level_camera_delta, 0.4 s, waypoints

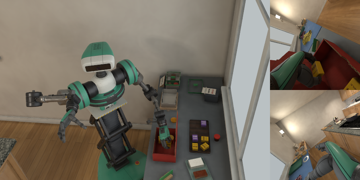R -401 980 878, 56 31 -77, -80 -4 -60, 96, tips 15 -12 123, 21 106 124, 4 106 125, -13 107 122, -28 104 102. L 88 1510 1192, 40 91 -14, 21 6 98, 47, tips 14 -16 124, 24 -78 125, 7 -78 125, -10 -43 56, -22 -42 51. Base. Camera 1607, -6 64 77, 100 10 0

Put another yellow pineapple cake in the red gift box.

R500500501 L500516502500500500485t501488498i500506499m499506498r500500500l501501501 B500500500
